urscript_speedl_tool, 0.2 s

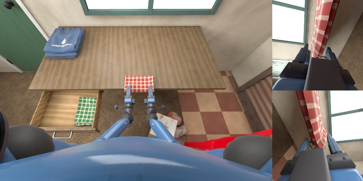R 103 802 430, -1 9 100, 0 -100 9, 63. L -55 800 430, 0 9 100, 0 100 -9, 63. Base. Camera 1595, 0 88 47, 100 0 0

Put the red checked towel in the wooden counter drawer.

speedl(in_tool([0.000, 0.008, 0.000, 0.00, 0.00, 0.00]), a=5) # right
rq_move(101) # right
speedl(in_tool([0.000, -0.015, -0.001, 0.00, 0.00, 0.00]), a=5) # left
rq_move(110) # left
set_base([0.000, 0.000, 0.00])
